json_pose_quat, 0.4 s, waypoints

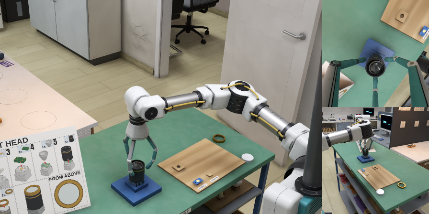R 627 71 110, 0 0 -100, -100 9 0, 66, tips 0 -40 199, 34 20 199, -34 20 199. Base. Camera -357 993 1170, 59 -62 -51, -71 -71 4
{"arm": {"position": [0.627, 0.071, 0.110], "rotation": [0.001, 0.674, -0.739, -0.001], "gripper": 0.066, "thumb": [0.000, -0.040, 0.199], "index": [0.034, 0.020, 0.199], "middle": [-0.034, 0.020, 0.199]}, "base": [0.000, 0.000, 0.000]}

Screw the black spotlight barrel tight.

{"arm": {"rotation": [0.001, 0.866, -0.500, -0.001], "gripper": 0.067, "index": [0.035, 0.020, 0.199], "middle": [-0.035, 0.020, 0.199]}, "base": [0.000, 0.001, 0.000]}
